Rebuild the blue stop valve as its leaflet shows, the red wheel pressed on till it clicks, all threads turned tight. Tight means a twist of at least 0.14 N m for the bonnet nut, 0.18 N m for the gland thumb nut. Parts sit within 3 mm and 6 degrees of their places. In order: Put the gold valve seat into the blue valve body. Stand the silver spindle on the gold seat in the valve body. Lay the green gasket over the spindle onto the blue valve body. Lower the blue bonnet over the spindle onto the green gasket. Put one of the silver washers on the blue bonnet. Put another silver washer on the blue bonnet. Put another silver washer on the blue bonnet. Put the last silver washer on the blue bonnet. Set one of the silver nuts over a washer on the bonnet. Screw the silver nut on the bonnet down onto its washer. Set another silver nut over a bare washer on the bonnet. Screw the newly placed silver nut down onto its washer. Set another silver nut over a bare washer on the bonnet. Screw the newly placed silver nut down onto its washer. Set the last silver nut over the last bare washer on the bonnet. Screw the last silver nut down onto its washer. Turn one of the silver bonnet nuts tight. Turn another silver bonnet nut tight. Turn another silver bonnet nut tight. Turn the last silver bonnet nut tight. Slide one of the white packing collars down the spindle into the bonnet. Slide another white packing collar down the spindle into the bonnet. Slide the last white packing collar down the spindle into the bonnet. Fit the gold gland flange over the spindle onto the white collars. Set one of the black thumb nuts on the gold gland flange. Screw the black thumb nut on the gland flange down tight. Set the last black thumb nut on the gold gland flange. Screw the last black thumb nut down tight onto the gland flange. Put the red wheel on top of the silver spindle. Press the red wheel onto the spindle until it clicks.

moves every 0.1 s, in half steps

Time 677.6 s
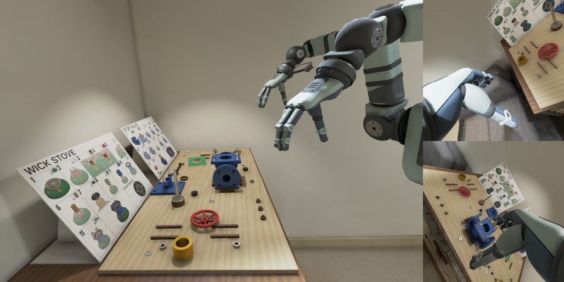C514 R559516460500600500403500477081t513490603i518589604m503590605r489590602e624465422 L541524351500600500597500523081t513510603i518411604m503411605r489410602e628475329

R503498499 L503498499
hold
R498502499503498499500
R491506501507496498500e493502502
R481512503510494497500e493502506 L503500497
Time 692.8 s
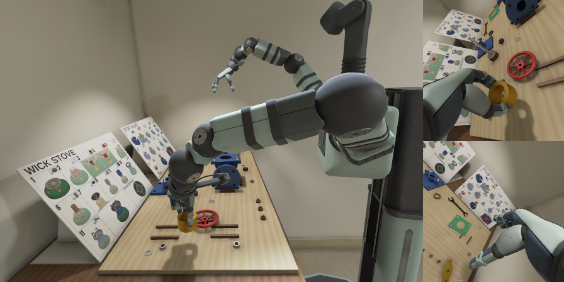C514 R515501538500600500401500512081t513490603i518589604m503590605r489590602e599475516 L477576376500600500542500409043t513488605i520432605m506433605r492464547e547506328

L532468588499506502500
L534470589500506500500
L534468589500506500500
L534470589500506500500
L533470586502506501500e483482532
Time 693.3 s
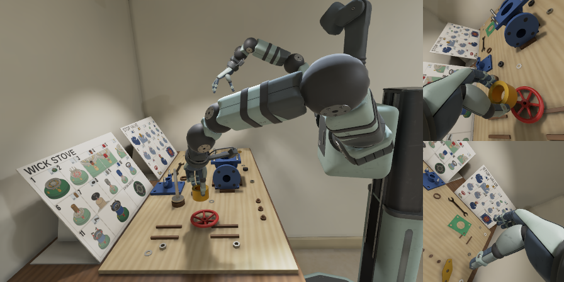C514 R515501538500600500401500512081t513490603i518589604m503590605r489590602e599475516 L485569400500600499537499407043t514488605i520432605m506433605r492464547e545499334

L533470586502506501500e483482536
L534470587500506500500e483476543
L534470587500506500500
L532468588500506500500
L532470588500506500500
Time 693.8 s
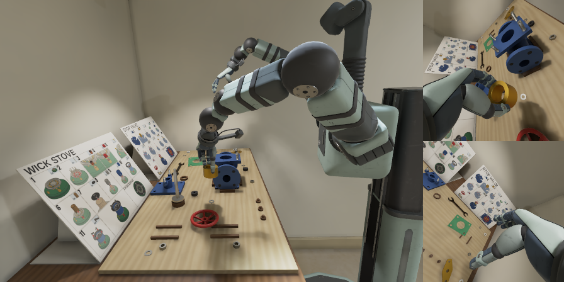C514 R515501538500600500401500512081t513490603i518589604m503590605r489590602e599475516 L493561424500600499531499405043t514488605i520432605m506433605r492464547e541492346

L533470586502506501500
L533470586502506501500
L533470586500506500500
L533468586500506500500
L533470586502508501500
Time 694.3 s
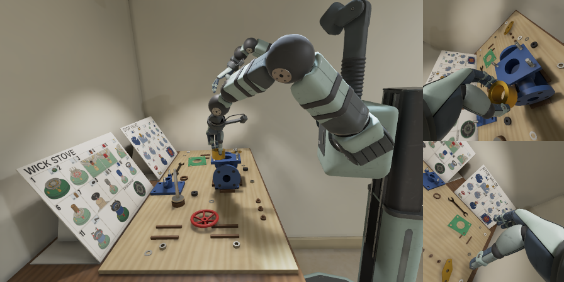C514 R515501538500600500401500512081t513490603i518589604m503590605r489590602e599475516 L502554449500600499526499403043t514488605i520432605m506433605r492464547e539486363

L533472586502508501500
L530476583500506500500e492496568
L527482578500506500500
L524496559502506501500
L516508535502504501500
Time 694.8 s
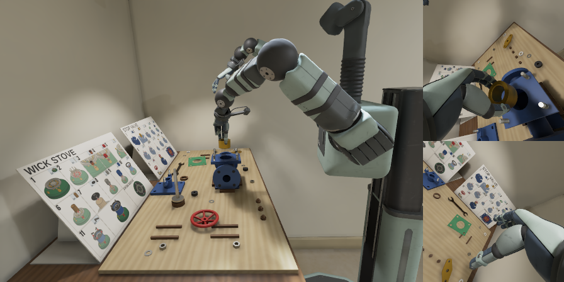C514 R516501538500600500401500512081t513490603i518589604m503590605r489590602e599475516 L509551469500600499520499402043t514488605i520432605m506433605r492464547e538484380

L507510514
L502504501
hold
hold
hold
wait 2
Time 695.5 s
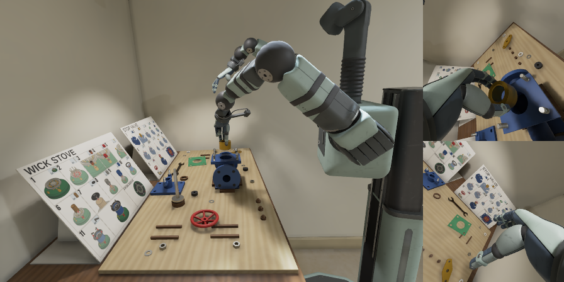C514 R516501538500600500401500512081t513490603i518589604m503590605r489590602e600475516 L509552470500600500519500402043t514488605i520432605m506433605r492464547e537485382

L500498494
hold
hold
hold
L502504494
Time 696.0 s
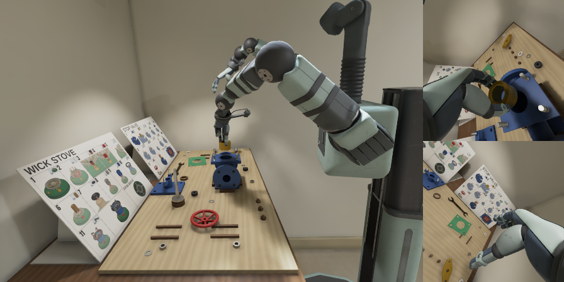C514 R516501538500600500401500512081t513490603i518589604m503590605r489590602e600475516 L509553469500600500519500402043t514488605i520432605m506433605r492464547e537485381

L503514493
L501520492501500498500
L501520492
L502520494
L504518495
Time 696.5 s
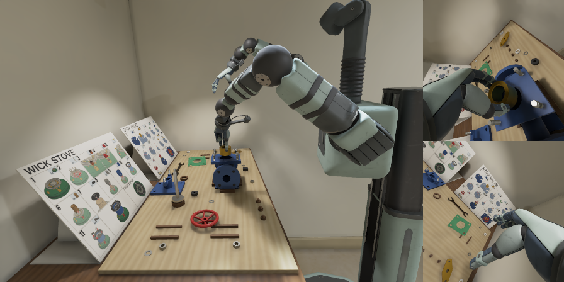C514 R515501538500600500401500512081t513490603i518589604m503590605r489590602e599475516 L509559468501600500519500402043t514488605i520432605m506433605r492464547e535487380

L503512497
L501506498
L501506498
L503508497
L503512497
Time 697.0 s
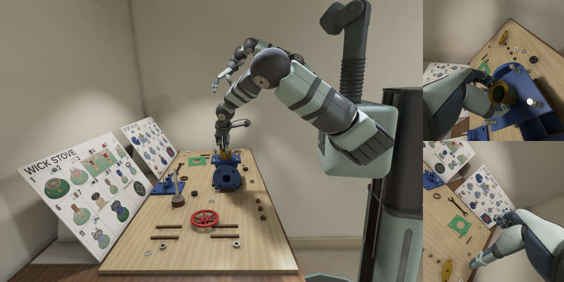C514 R515501538500600500401500512081t513490603i518589604m503590605r489590602e600475516 L509562468501600500519500402043t514488605i520432605m506433605r492464547e534488381

L503514499
L503512499
L501508498
L501502496
hold
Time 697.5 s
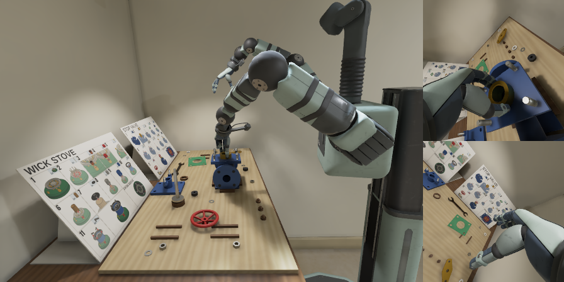C514 R515501538500600500401500512081t513490603i518589604m503590605r489590602e600475516 L509565468501600500519500402043t514488605i520432605m506433605r492464547e533490381

hold
hold
L501500498t501485498i499508500m500508499
L501502498t500501500i500501500m500501500
Li500499500m500499500
hold
